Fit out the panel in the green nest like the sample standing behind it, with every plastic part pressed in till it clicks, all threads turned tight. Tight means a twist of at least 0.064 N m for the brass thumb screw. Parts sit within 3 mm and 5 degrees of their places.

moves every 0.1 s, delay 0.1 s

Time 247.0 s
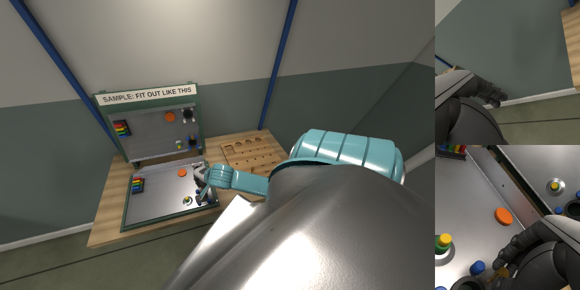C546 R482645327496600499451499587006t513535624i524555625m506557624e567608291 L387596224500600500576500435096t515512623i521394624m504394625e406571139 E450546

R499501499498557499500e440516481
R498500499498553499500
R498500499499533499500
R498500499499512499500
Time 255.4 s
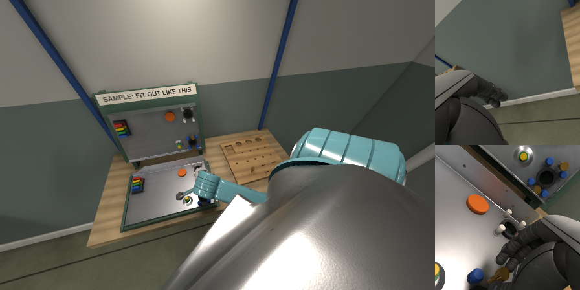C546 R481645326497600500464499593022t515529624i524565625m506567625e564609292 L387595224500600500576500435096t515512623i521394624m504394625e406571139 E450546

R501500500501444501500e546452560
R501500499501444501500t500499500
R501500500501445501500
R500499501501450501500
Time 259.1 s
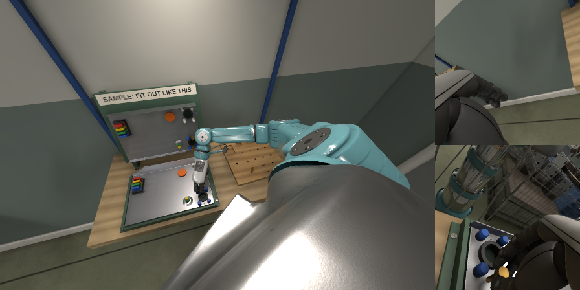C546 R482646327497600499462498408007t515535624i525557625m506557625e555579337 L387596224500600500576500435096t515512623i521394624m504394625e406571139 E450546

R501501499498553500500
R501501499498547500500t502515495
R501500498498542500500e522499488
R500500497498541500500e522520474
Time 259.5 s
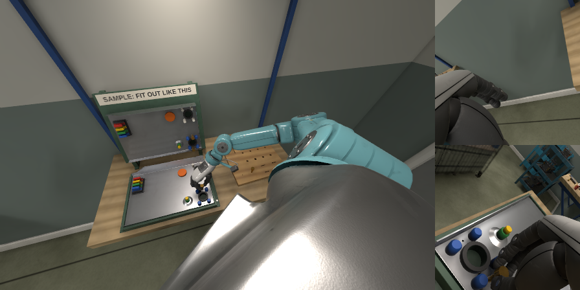C546 R482646327497600499406497467007t515535623i524557625m507557625e573573333 L387596224500600500576499435096t515512623i521394624m504394625e406571139 E450546

R499500497499544500500e520537459
R499500497499547500500
R499500498499552500500
R499500499498556500500
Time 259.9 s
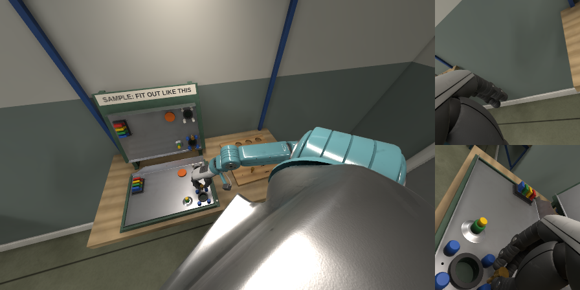C546 R482646326497600499403497523007t514535624i524556625m507556625e578585320 L387596224500600500576500435096t515512623i521394624m504394625e406571139 E450546

R500500499498557499500
R499500499499557499500
R499500499499557499500
R499500499498557499500e440527459
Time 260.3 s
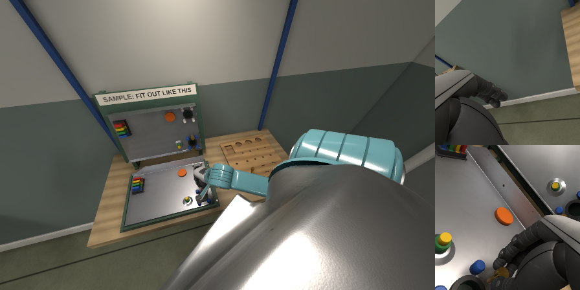C546 R482646327496600499460499592007t514535624i524556625m507556625e561611285 L387596224500600500576499435096t515512623i521394624m504394625e406571139 E450546

R498500499498557499500e439517481
R498500499498553499500t504517494
R498500499499534499500e461504490
hold
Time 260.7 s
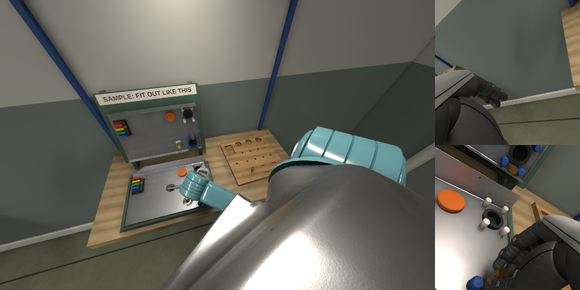C546 R482646326496600499530502596007t514535624i524556625m507556625e543616278 L387596224500600500576500435096t515512623i521394624m504394625e406571139 E450546

hold
hold
Rt503513496i499494498m499495498
Rt501504499i500498499m500498499
R499500499500499500500t500499500i500501500m500501500
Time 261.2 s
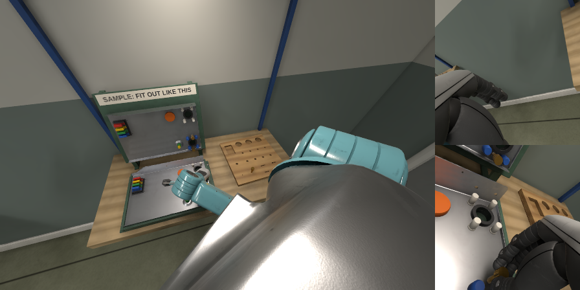C546 R482646326497600499540502592007t514535624i524556625m506556625e539616278 L387596224500600500576500435096t515512623i521394624m504394625e406571139 E450546

Rt500499500
R498500499500498500500t500498500i499502500m500502500
R499500500500494500500t500498500i499502500m500502500
R499500500500475500500t500494500i500507500m501507500
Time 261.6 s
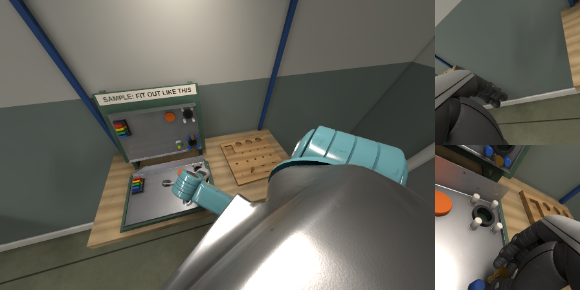C546 R481646326497600499536502593012t514532624i524559626m506559625e541616279 L387596224500600500576499435096t515512623i521394624m504394625e406571139 E450546

R500500500501455500500t501496500i500507500m500508500
R501500499502446501500e562483535
R501500499501444501500i500502500m500502500
R501500499501444501500
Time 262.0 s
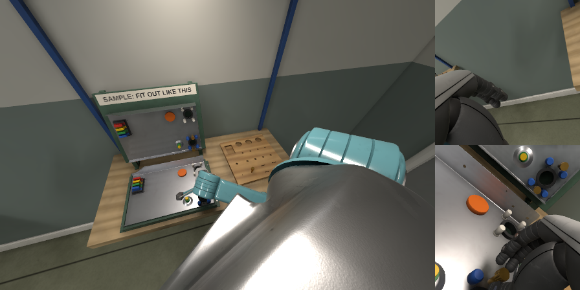C546 R481646326497600499474500597023t515528624i524566626m506567625e557612287 L387596224500600500576499435096t515512623i521394624m504394625e406571139 E450546

R501500500501444501500e546452560
R501500500501444501500
R501500500501445501500
R501500501501450501500
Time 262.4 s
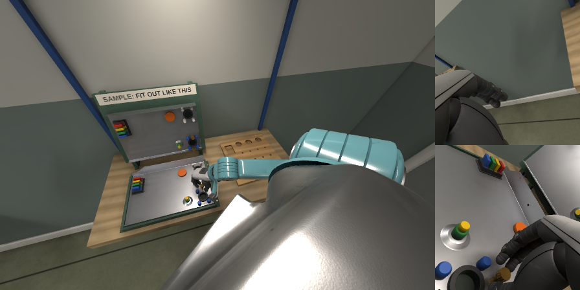C546 R482646326497600499411498546023t515528624i524566626m507566625e577594311 L387596224500600500576500435096t515512623i521394624m504394625e406571139 E450546

R501500502501456501500
R501500503501459501500
R501499504501461500500
R500499504501463500500
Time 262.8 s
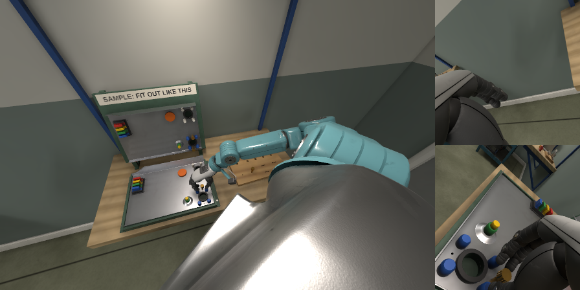C546 R482646326497600500402497482023t515528624i524566626m507566625e575574331 L387596224500600500576499435096t515512623i521394624m504394625e406571139 E450546

R499500502501460500500
R499500500501453501500
R499499500501446501500
R499499500501444501500
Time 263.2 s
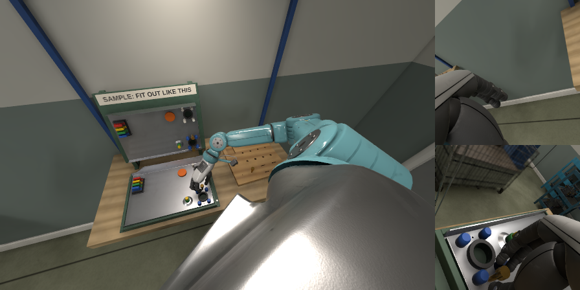C546 R482646327497600500432498427023t515528624i524566626m507566625e566574336 L387596224500600500576500435096t515512623i521394624m504394625e406571139 E450546

R499500500501444500500
R499500500502444500500
R499500500502444500500e451502506
R499500501503444500500
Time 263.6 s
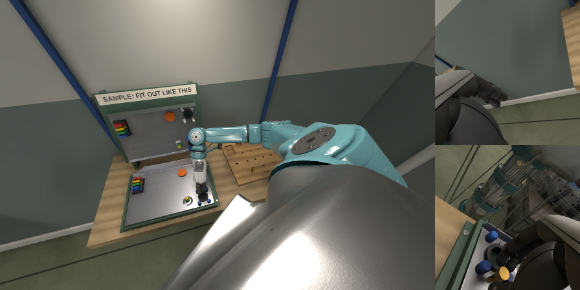C546 R482646327496600498508499400023t515528624i524566626m507566625e547581338 L387596224500600500576499435096t515512623i521394624m504394625e406571139 E450546

R499500501503452500500
R499500500502473499500
hold
hold
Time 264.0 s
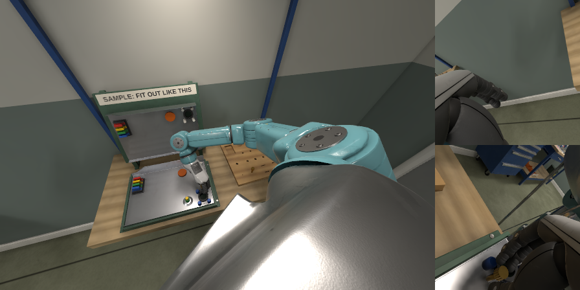C546 R482645327497600499559501419023t515528624i524566626m507566625e533581339 L387596224500600500576499435096t515512623i521394624m504394625e406571139 E450546

hold
Rt500504501i500495500m500496501
R500500500i500494500
Rt500505500i500494500m500495500
Rt500506500i500494500m500494500
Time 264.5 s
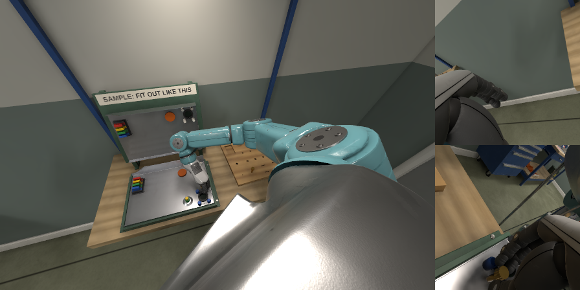C546 R482645327497600499559501419017t515531625i524562626m507564626e532581339 L387596224500600500576499435096t515512623i521394624m504394625e406571139 E450546

Rt500506500i500494500m500494500
Rt500505500i500499500m500497500
Rt500506498i499496498m499497498
Rt501513495i498493497m499494496
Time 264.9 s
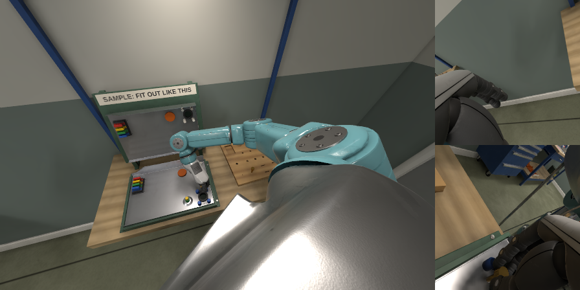C546 R482645327497600499559501419010t515535625i524559626m507559626e532581339 L387596224500600500576500435096t515512623i521394624m504394625e406571139 E450546

Rt502518492i498489496m499491495
hold
R500500500499509500500t502518493m500491496
R501500500499530500500
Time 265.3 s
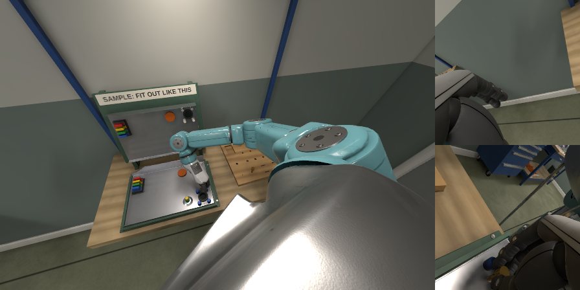C546 R482646327497600499558501418007t515536624i525557625m506558625e532581339 L387596224500600500576499435096t515512623i521394624m504394625e406571139 E450546

R501500500499548500500
R501500500498555500500e544495500
R501500499498556500500
R501500499498556500500
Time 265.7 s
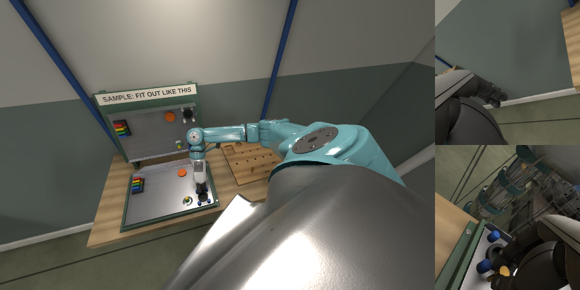C546 R482646327497600499482499402006t515536624i525556625m507558625e550579339 L387595224501600500576499435096t515512623i521394624m504394625e406571139 E450546

R501500499498556500500
R500500499498555500500
R500500500498552500500
R500500499499546500500
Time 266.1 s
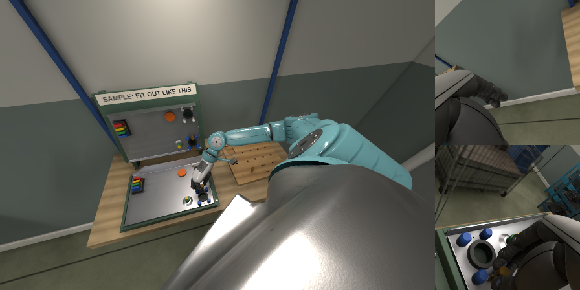C546 R482646327497600499421498438006t515536624i525556625m507558625e565574337 L387595224500600500576500435096t515512623i521394624m504394625e406571139 E450546

R500500499499541500500e520498489
R499500498498539500500e520517478
R498500498498541500500e519534465
R499500498498545500500
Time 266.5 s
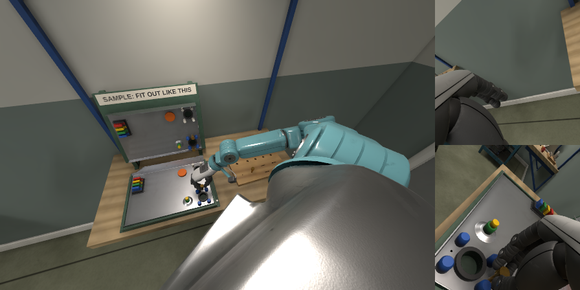C546 R482646326497600499400497502006t514536624i525556625m507558625e576578327 L387595224500600500576499435096t515512623i521394624m504394625e406571139 E450546

R498500499498550500500
R498500500499554500500t505518494
R499500500499557499500
R499500500498558499500
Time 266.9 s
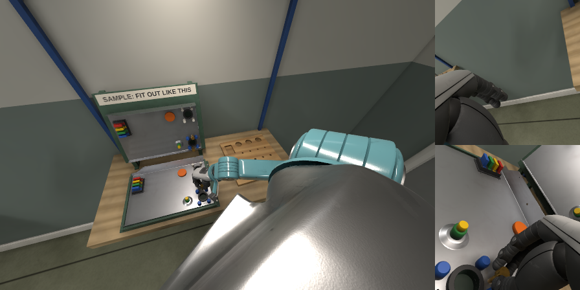C546 R482646326496600499423498564006t514536624i525556625m507558625e577594310 L387596224500600500576500435096t515512623i521394624m504394625e406571139 E450546

R499500500498557499500
R498500500498557499500
R498500500498557499500e436521466
R499500500499555498500
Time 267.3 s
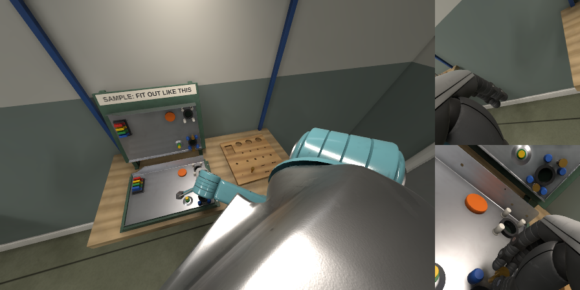C546 R482646326496600498508502600006t512536624i525555625m507559625e550615281 L387596224500600500576500435096t515512623i521394624m504394625e406571139 E450546

R499500499499537498500t508518493m499490496
R499500499500515499500
R500500499500503500500t512517494m499489495
hold
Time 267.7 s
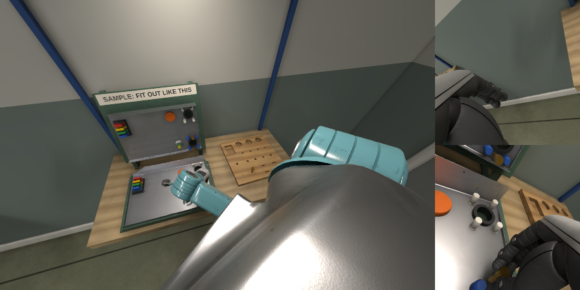C546 R481646326497600499541502591005t510537623i525555625m507560625e538616276 L387596224500600500576499435096t515512623i521394624m504394625e406571139 E450546

Rt511515495m499490496
Rt504506499i499497499m500496499
Rt499500500i500501500m500501500
Rt500499500m500501500
Rt501498500i500502500m500501500
R500500500t501498500i500502500m500502500
Rt501496500i500505500m500504500
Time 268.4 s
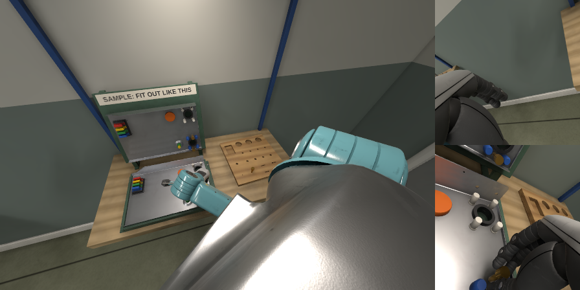C546 R481646326497600499540502591010t510535624i525558625m507562626e538616276 L387596224500600500576499435096t515512623i521394624m504394625e406571139 E450546

Rt503490500i500512499m500510499
Rt504491500i499512499m500507499
Ri499507500m500503499
Rt502497501
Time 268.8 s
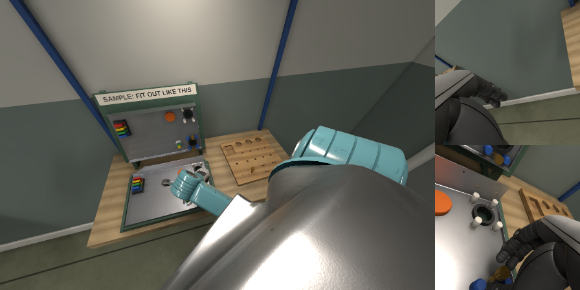C546 R481646326497600499540502591029t513526624i525569624m507570625e538616277 L387596224500600500576499435096t515512623i521394624m504394625e406571139 E450546

hold
R500499500
R501490501500498500500t501500500m500500501
R504478502500496500500
R515478506500491500500e518499512
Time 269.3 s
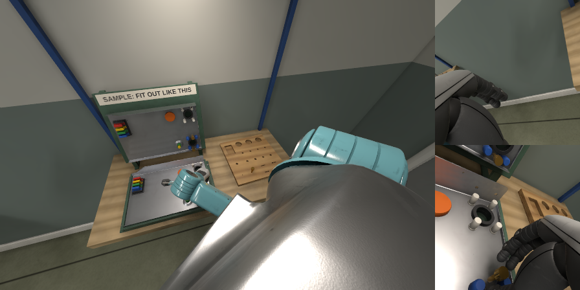C546 R482644326497600499539502592031t514524625i524570625m507570625e538616277 L387596224500600500576499435096t515512623i521394624m504394625e406571139 E450546

R528486512500486500500e538496514
R535494514500483500500e550492511
R535498514501483500500e553488508
R534499513501483499500
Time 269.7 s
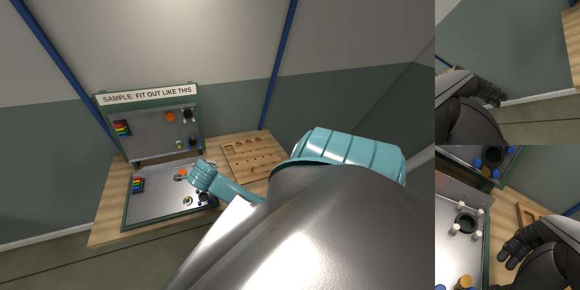C546 R493637331497600498518502598031t515524624i524570625m507570626e558613282 L387596224500600500576500435096t515512623i521394624m504394625e406571139 E450546

R533500513501482499500
R533500513500482500500
R533500513500482500500
R532500513501482500500
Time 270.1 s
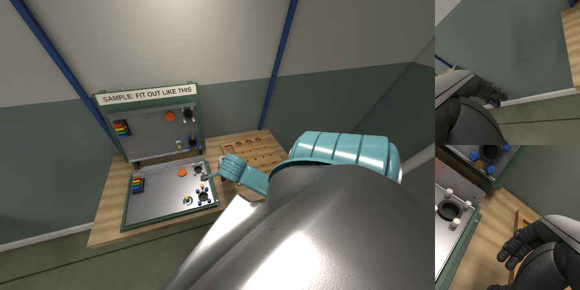C546 R506637336498600499495501600031t515524624i524570625m507570626e575605284 L387596224501600500576499435096t515512623i521394624m504394625e406571139 E450546

R532500513501483499500
R533500513500483499500
R533500513500482500500e538452504
R533500513501482500500e531453502
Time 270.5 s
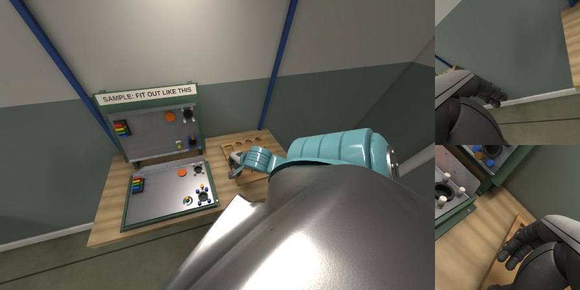C546 R522637342499600499466501594031t515524624i524570625m507570626e598583287 L387596224500600500576499435096t515512623i521394624m504394625e406571139 E450546

R532500512501483500500e523461497
R532500512500483500500e517468495
R532501513500483500500e513471498
R527503511501486500500e508477502
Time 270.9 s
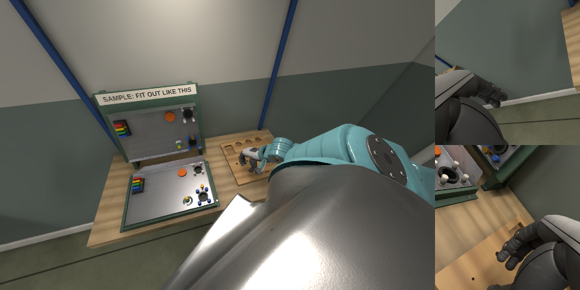C546 R536637348500600499442501582031t515524624i524570625m507570626e607567286 L387596224501600500576499435096t515512623i521394624m504394625e406571139 E450546

R520506508501489500500e504487502
R511506504e501497500
Re500500500
hold
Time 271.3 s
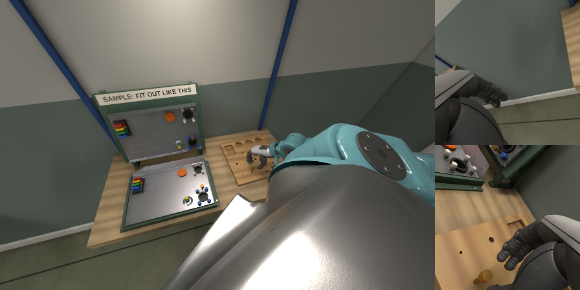C546 R543639351500600500432500574031t515524624i524570625m507570626e608564286 L387596224500600500576499435096t515512623i521394624m504394625e406571139 E450546

hold
R496509497t500502500m499497500e496514494
R492517494t500505500i499496501m499494500e492526488
R493516496500499500500t500505500m500494500e492524489
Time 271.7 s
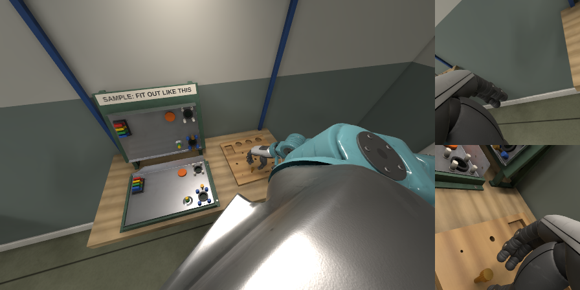C546 R542642350500600500432500574029t515525624i524570625m506568626e606569284 L387596224500600500576500435096t515512623i521394624m504394625e406571139 E450546

R498511498t500505500i500495500m500494500e494515494
R500506500t500504500i500493500m500494500e497507497
Rt500504500i500493500m500494500e499502499
Rt500504500i500494500m500494500
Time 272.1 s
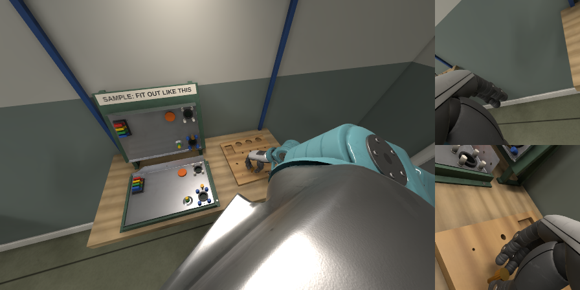C546 R541646349500600500432500573017t515531624i524564626m506561626e604573282 L387596224500600500576499435096t515512623i521394624m504394625e406571139 E450546

R500498500t500505500i500493499
R500491500t500500499i500493500m500499499e500501495
R498483499i500494500e499504491
R490478493500495500500t500506499i500499499m500496498e498506490
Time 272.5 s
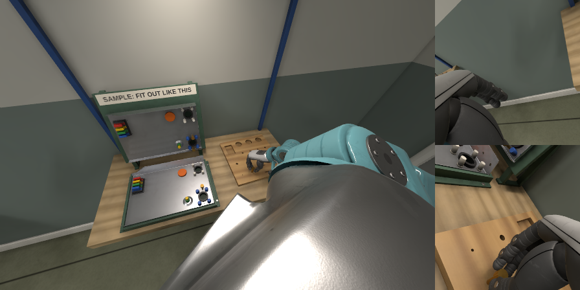C546 R541644349500600500432500573010t515532625i524556626m506558627e604573282 L387596224500600500576499435096t515512623i521394624m504394625e406571139 E450546

R482477487500490500500t501513497i499498498m500493498e496509492
R474485481500486500500t501516496i499497498m500493498e492515494
R469494478500483501500t501514496m499492497e492514501
R466499477500482501500i498495498
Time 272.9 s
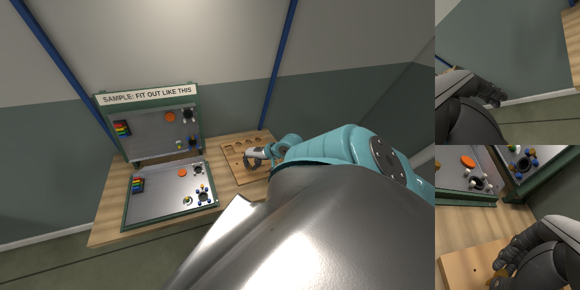C546 R534636344500600500423500564007t515534624i524555625m507558626e602578278 L387596224500600500576499435096t515512623i521394624m504394625e406571139 E450546

R466500477500482501500m499491496
R466500477500482501500
R467500476500482501500t501514496i499494498m500491496
R466500476500482501500t501515495i499493497
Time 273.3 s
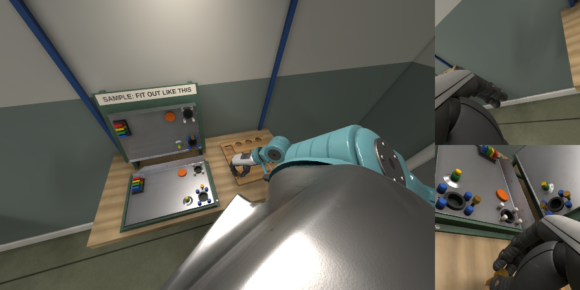C546 R520636334499600500409499541007t515534625i523555625m506557626e600580284 L387595224500600500576500435096t515512623i521394624m504394625e406571139 E450546

R466500477500482501500t501517494m500490495
R466500477500482501500m499490495
R466500477499482501500
R467500477499482501500
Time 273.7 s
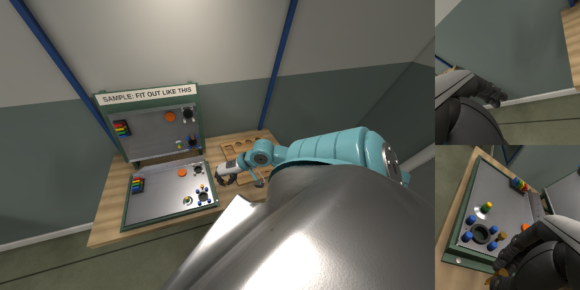C546 R503636322498600500401498512006t515535624i524555625m506557626e594584298 L387595224500600500576499435096t515512623i521394624m504394625e406571139 E450546

R468500477500482501500e476513525
R467501477500482501500e472517521
R469503478500484501500
R480511486500489501500
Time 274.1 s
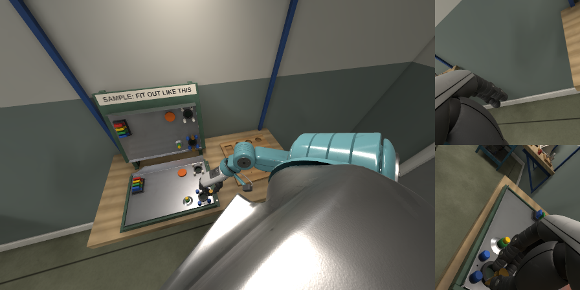C546 R490636314497600500401497488006t516535624i524555625m506557626e586589306 L387596224500600500576500435096t515512623i521394624m504394625e406571139 E450546

R492519494
R498514498499499500500
R500505500
hold
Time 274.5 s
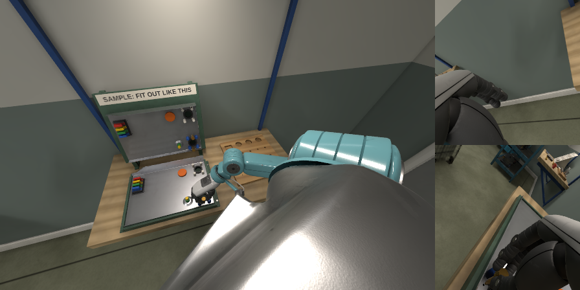C546 R485642310497600499403497478006t516535624i524555625m506557626e580593308 L387596224500600500576500435096t515512623i521394624m504394625e406571139 E450546

hold
R499502501
R498504501
R499506500
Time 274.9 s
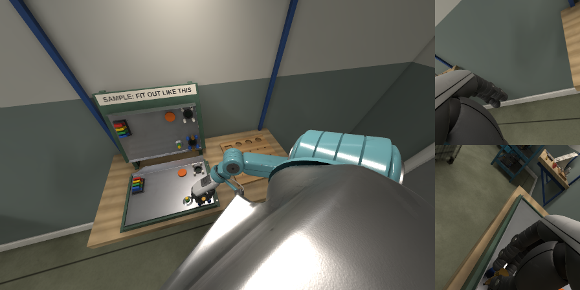C546 R485642310497600499403497478006t516535624i524555625m506557626e580593308 L387596224500600500576499435096t515512623i521394624m504394625e406571139 E450546

R500506500
R500504500
R500502500
hold
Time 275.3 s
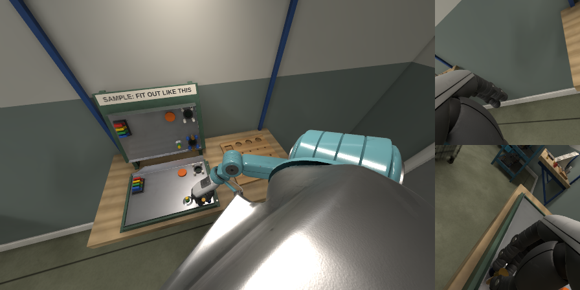C546 R485644310497600499403497478006t516535624i524555625m506557626e579594307 L387596224500600500576500435096t515512623i521394624m504394625e406571139 E450546

hold
R499501499499522500500t500518494i498492497m500489495e502515467
R499501499499545500500
R499501499499555500500t501519493
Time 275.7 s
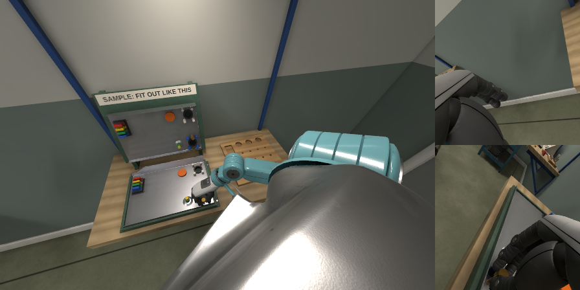C546 R484644310496600499400496509006t515534625i524554625m507557626e580600293 L387596224500600500576499435096t515512623i521394624m504394625e406571139 E450546

R500501499498557499500
R500501499497557499500e464519422
R500501499498556499500e465512452
R500501499498556499500e464511474
